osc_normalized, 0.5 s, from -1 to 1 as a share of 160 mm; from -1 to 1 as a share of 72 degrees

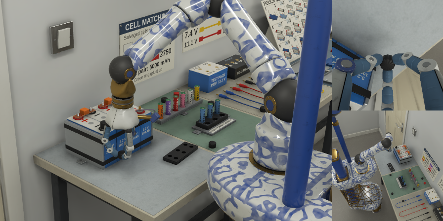R 446 195 79, 3 1 -100, -16 99 0, 18, tips 0 -18 146, 15 9 145, -14 8 146. Base. Camera -502 1179 853, 57 -70 -43, -77 -63 2

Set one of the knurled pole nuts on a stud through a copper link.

[0.311, -0.190, 0.678, 0.045, -0.302, 0.280, 0.95, 0.000, 0.000, 0.000, 0.000, 0.000, 0.000, 0.000, 0.000, 0.000, 0.000, 0.000, 0.000]
